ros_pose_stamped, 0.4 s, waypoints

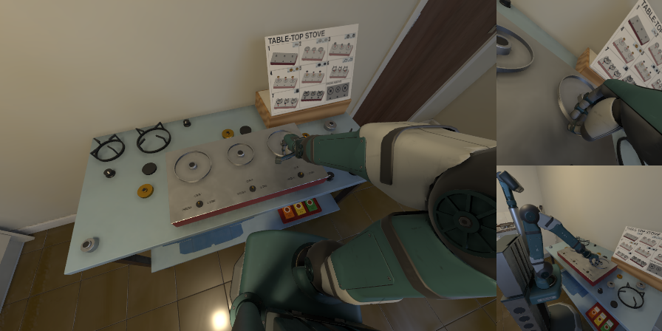R 440 93 93, 7 2 -100, 98 20 7, 4, tips 16 39 124, 22 57 124, 4 58 123. Base. Camera 9 183 658, 54 8 -84, 14 -99 0
pose: {position: {x: 0.4400, y: 0.0930, z: 0.0933}, orientation: {x: 0.633, y: 0.773, z: 0.028, w: 0.022}}
gripper: {position: 0.0039}
thumb: {thumb_x: 0.0158, thumb_y: 0.0386, thumb_z: 0.1237}
index: {index_x: 0.0216, index_y: 0.0571, index_z: 0.1236}
middle: {middle_x: 0.0039, middle_y: 0.0579, middle_z: 0.1234}
base: {forward: 0.0000, left: 0.0000, turn_left: 0.000}

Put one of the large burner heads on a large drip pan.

pose: {position: {x: 0.4409, y: 0.0932, z: 0.1002}, orientation: {x: 0.633, y: 0.773, z: 0.028, w: 0.022}}
gripper: {position: 0.0065}
thumb: {thumb_x: 0.0160, thumb_y: 0.0372, thumb_z: 0.1237}
index: {index_x: 0.0215, index_y: 0.0589, index_z: 0.1237}
middle: {middle_x: 0.0039, middle_y: 0.0581, middle_z: 0.1234}
base: {forward: 0.0001, left: 0.0000, turn_left: 0.000}
